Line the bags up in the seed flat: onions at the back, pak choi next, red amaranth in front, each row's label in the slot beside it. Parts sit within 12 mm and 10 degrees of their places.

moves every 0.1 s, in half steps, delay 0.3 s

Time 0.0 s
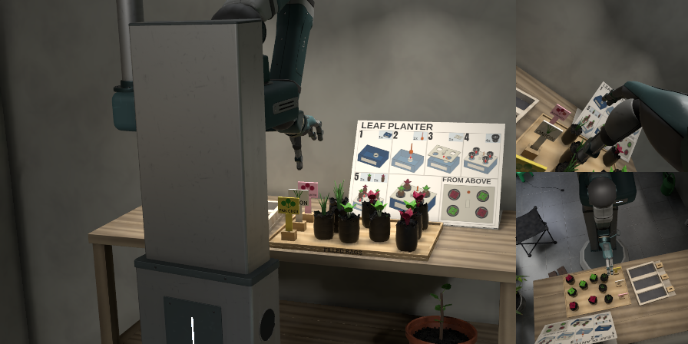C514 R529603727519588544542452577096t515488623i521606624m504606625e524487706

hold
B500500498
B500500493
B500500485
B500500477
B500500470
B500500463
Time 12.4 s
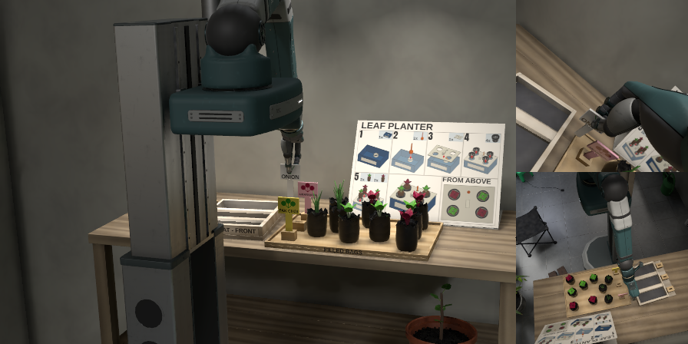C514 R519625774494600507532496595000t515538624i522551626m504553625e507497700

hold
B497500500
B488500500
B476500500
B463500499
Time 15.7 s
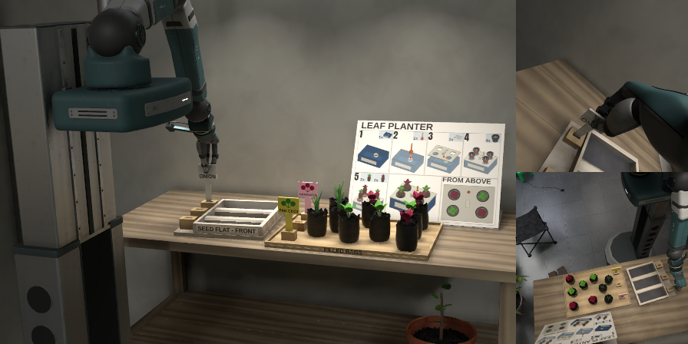C514 R458628797495599509532493595000t516538624i522551626m504552625e446500724

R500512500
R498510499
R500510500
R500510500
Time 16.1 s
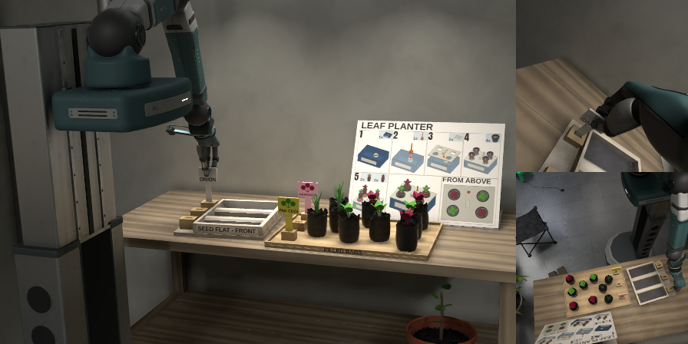C514 R458631797495599509532493595000t516538624i522551626m504552625e446502725

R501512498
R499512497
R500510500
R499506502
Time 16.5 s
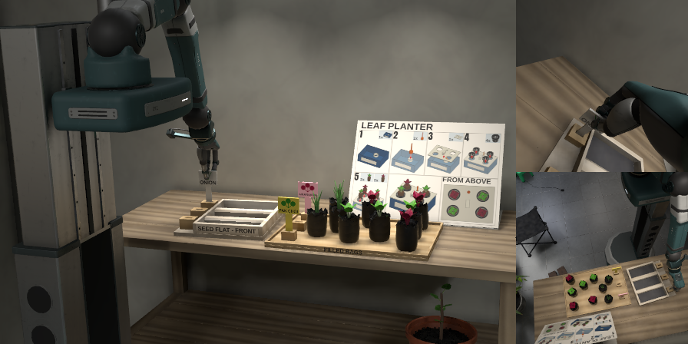C514 R458633797495599509532493595000t516538624i522551626m504552625e446505725

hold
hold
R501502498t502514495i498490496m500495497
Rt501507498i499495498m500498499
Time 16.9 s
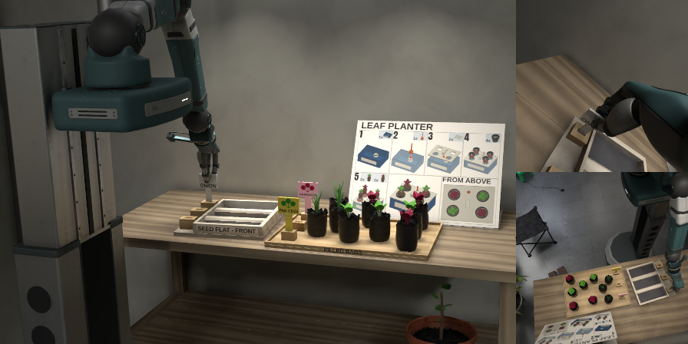C514 R458635797495599509532493595000t516538624i522551626m504552625e446506726

Rt500499500i500501500m500501500
R500496500t500497500i501503500m500503500
R500480500t500496500i500504500m500505500
R501462496t500488500i501517500m500513500
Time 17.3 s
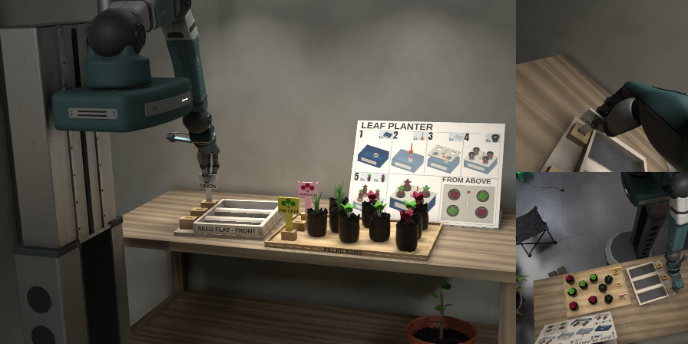C514 R458635797495599509532493595000t516537624i522552626m504553625e446506726

R514450479499498496500t500490500i500514500
R532452458499498491500t500495500i499509499m500508500
R549464439500500489500
R559478423498500487500
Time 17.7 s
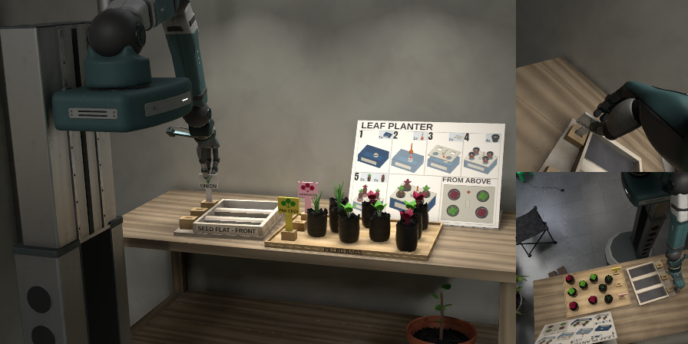C514 R459629795496600509531493595022t516528624i522565626m504564625e446499724

R563488418496500486500
R565494419496500486500t499500500
R566498417496502486500
R566500417495502485500
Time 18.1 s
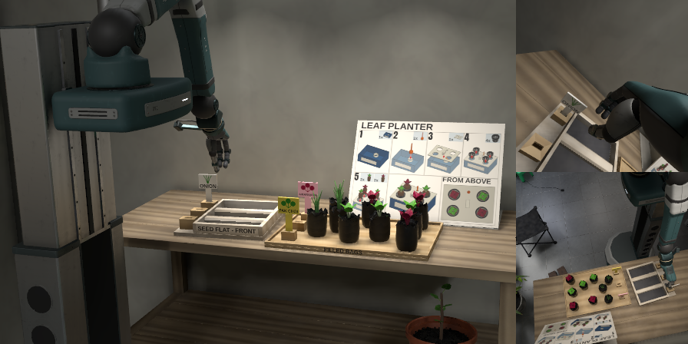C514 R471623780505600508530491595025t516527624i521567625m504567625e453490719

R566502417495502485500
R567504418495504485500
R567504418495504485500
R568504416493504485500
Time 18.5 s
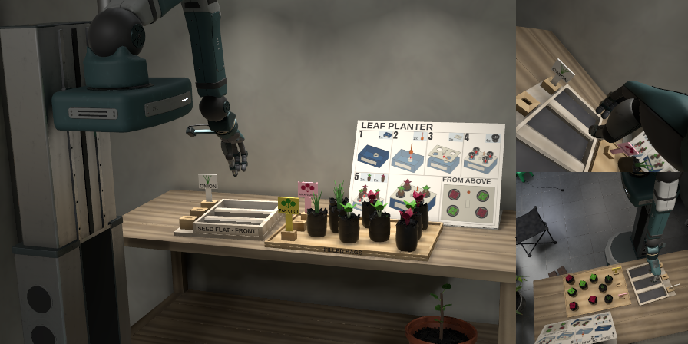C514 R485623762516599505530490595025t515527624i521567625m504567625e462487713

R568502416493506485500
R567502418492508487500
R564504421492508487500
R558504427491506488500
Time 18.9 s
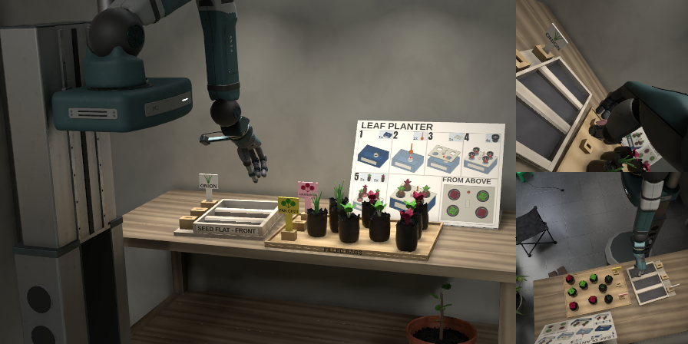C514 R499623744527596500533491594025t515527624i521567625m504567625e472487707

R547502440493506491500
R535502455496504492500
R523502470498502495500
R515500482497502497500
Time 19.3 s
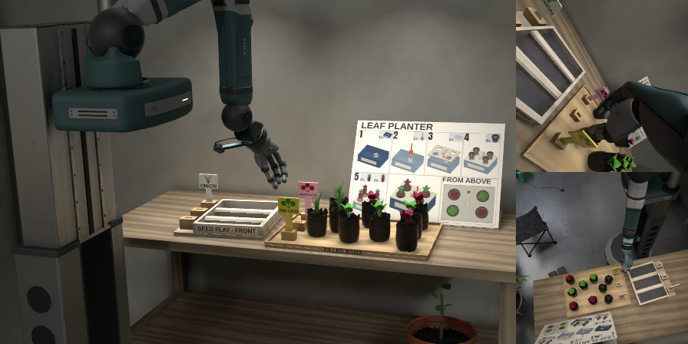C514 R511624729534594493537493593025t515527624i521567625m504567625e481487700

hold
R503500497
hold
hold
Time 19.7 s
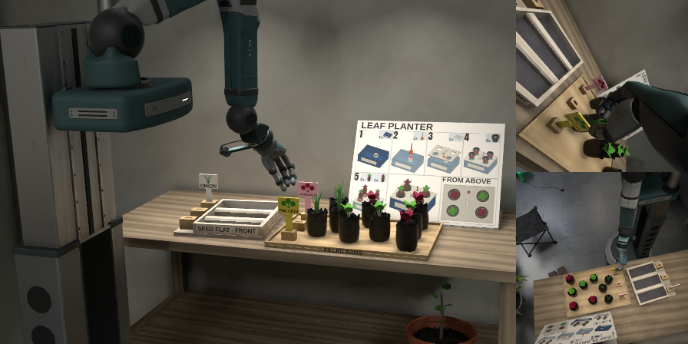C514 R514624725537593491537494593025t515527624i521567625m504567625e483488697

R500514500499500502500t500505500i500497500m500495500
R501530503497500503500
R501544503t500505500i500497500m500495500
R501550503t500504500i500496500m500495500
R500542500t500504500m500495500
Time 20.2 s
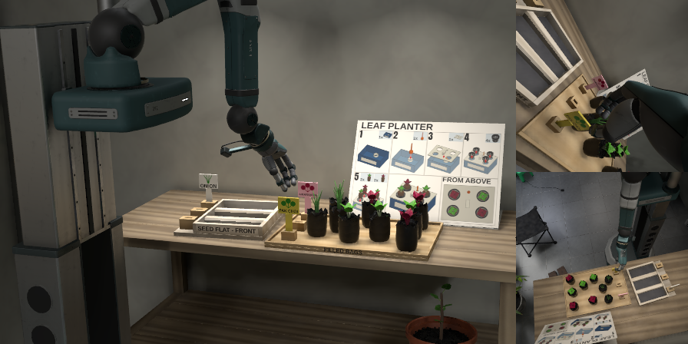C514 R514626725536593491538495592021t515529624i521565625m504564625e484490698

R500528500500500500500t500504500i500496500m500495500
R500512500t500504500i500496500m500494500
Rt500504500i500496500m500494500
Rt500505500i500496500m500495500
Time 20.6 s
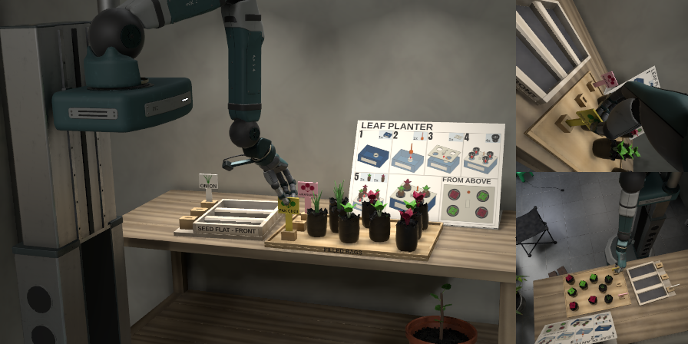C514 R515636725535593490538496593010t515534624i521561625m504558626e486499700

Rt500500499i500496500m500499499
Rt500500499i500496500
Ri500496500
R500498500i500498500
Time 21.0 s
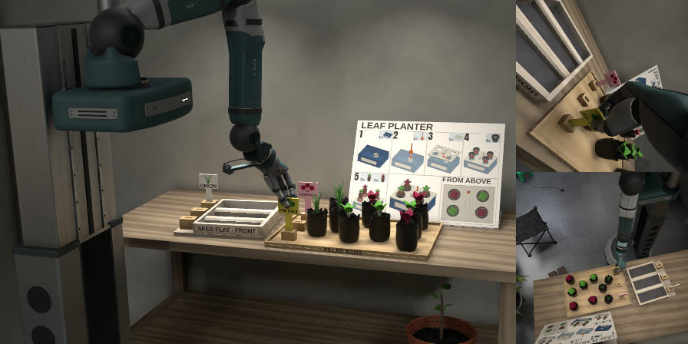C514 R515636725535593490538496593003t515537625i521556625m504553626e486499700

R500482500t501507498i500498498m500498499
R501462503t501513496i499495497m500496498
R503448520500498500500t502516495i499492497m500495498
R509446541500494500500t501514495i499492497m500494498
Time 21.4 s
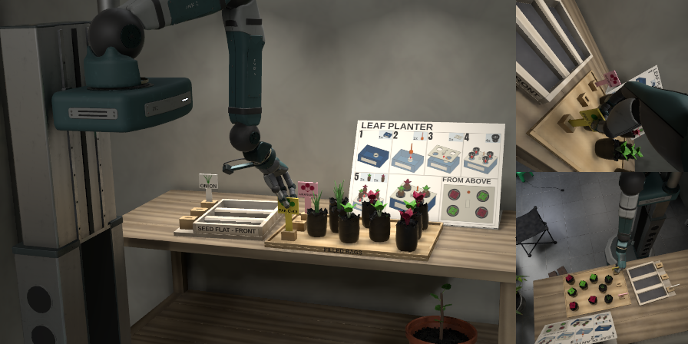C514 R515636725535593490538496593002t515536624i521553625m504553625e486498700

R518464570500492500500
R522484588502492501500i500491496
R518498581503492499500
R511502563503494499500
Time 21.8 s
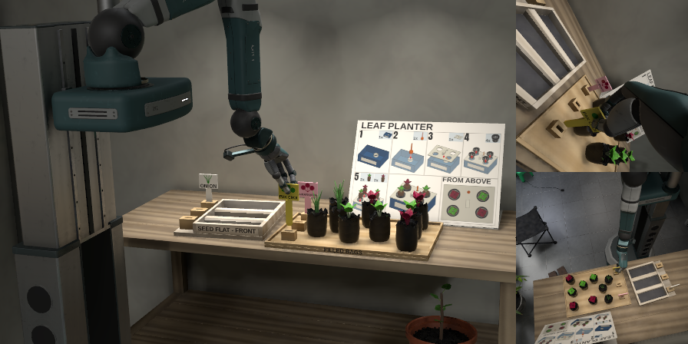C514 R516626731536593491535496594000t515539624i521553625m504553625e482489700

R507502541
R504500525502498501500
R502500513
hold
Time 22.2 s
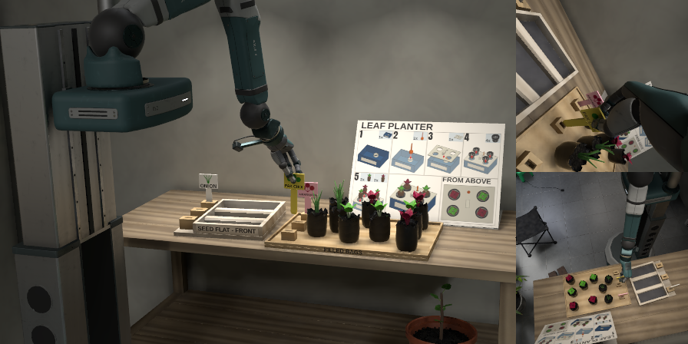C514 R520625747536593494530495595000t515539624i522553625m503553625e480492704

hold
hold
B497500500
B488500500
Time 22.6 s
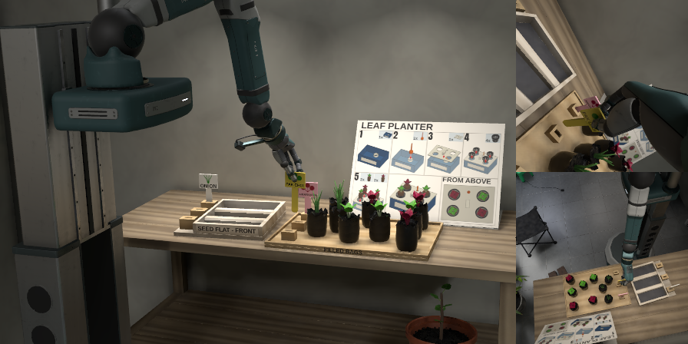C514 R521625750536593494530494595000t515539624i522553625m503553625e479492704

B475500499
B462500499
B452500499
B444500499
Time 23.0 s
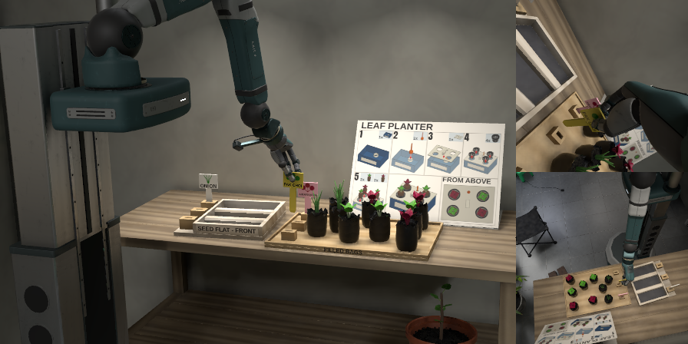C514 R514625752536593495530494595000t515539624i522553625m503553625e475492706

B439500499
B437500499
B438500499
B441500499
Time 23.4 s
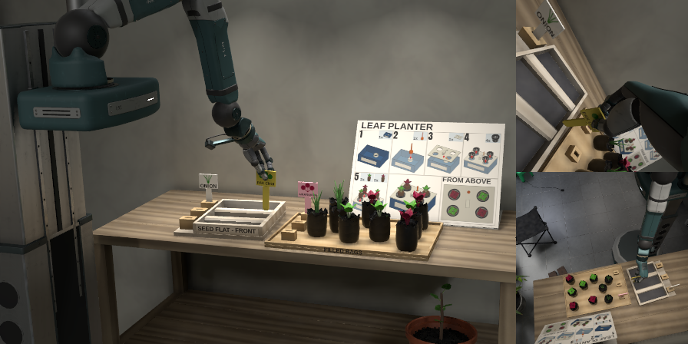C514 R495625759536593494530494595000t515539624i522553625m503553625e453492714

B448500499
B457500499
B468500499
B481500500
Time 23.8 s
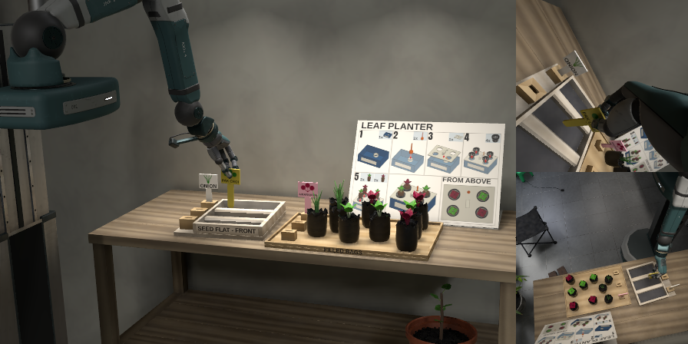C514 R471625768536593494530494595000t515539624i522553625m503553625e430492723

hold
hold
R485500505501494498500 B500500500
R464500513501490496500m501494497
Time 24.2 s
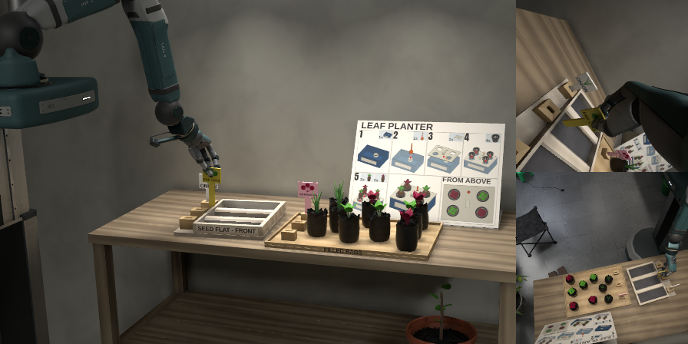C514 R462625771536593494530494595000t515539624i522553625m503553625e421492726

R452500517501488496500
R456500516501488496500
R469500510501490498500
R481500506501494498500
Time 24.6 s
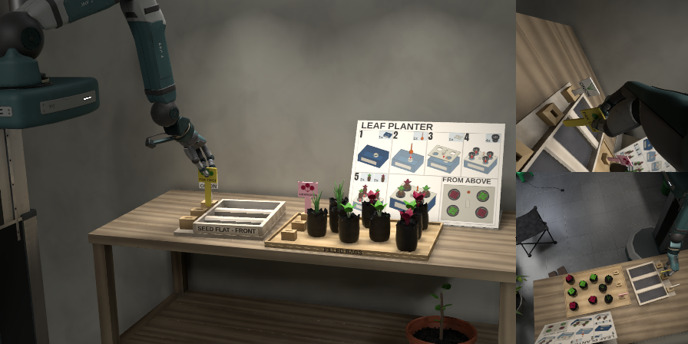C514 R456625773538592497525493597000t515539624i522553625m504552625e418492728

R488500504
hold
hold
hold
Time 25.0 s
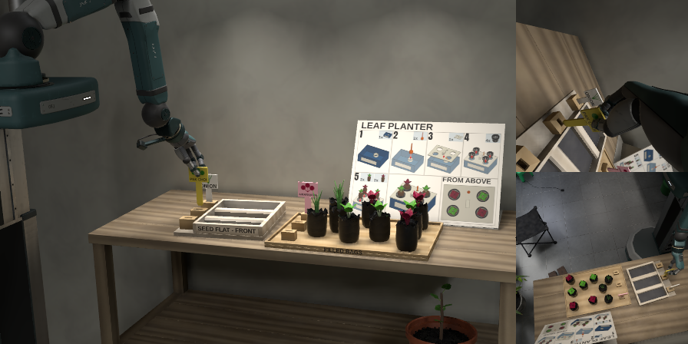C514 R452625775540592499520492598000t515539624i522553625m504552625e416492730

R497500501
R497502501
R496504501500498500500
R495504502
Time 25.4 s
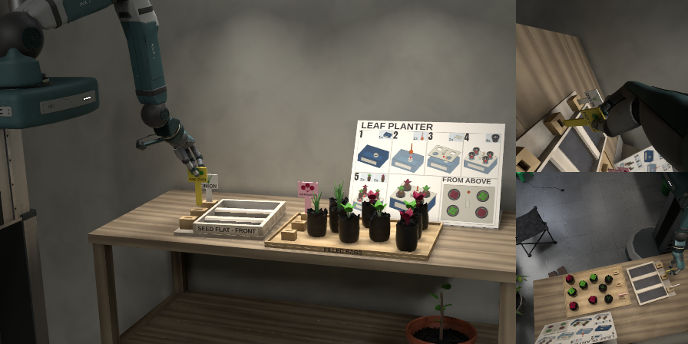C514 R451625775540592499520492598000t515539624i522553625m504552625e416492730

R495506502
R498510499
R501512498
R500512500
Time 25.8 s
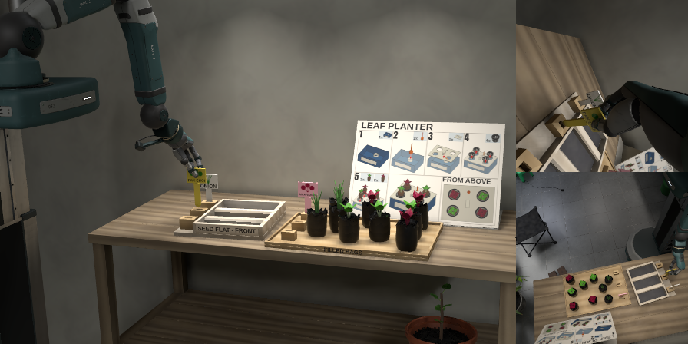C514 R451626776540592499519492598000t515539624i522553625m504552625e415493731

R500510500
R498510499
R500512500
R500512500
